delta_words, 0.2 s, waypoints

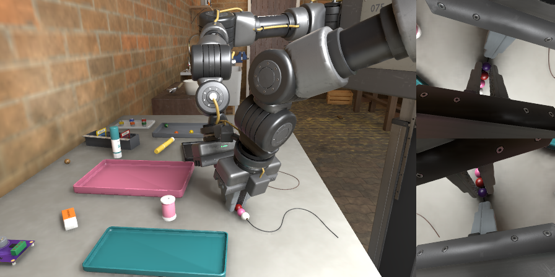R 34 316 543, 14 94 -30, -91 0 -42, 0. L 49 315 509, -18 92 35, 89 0 46, 15. Base. Camera 331, -1 33 95, 100 2 0

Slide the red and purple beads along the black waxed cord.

R left 5 up 2 away 30 cw 1 L right 4 up 2 near 14 tipaway 0 close 1
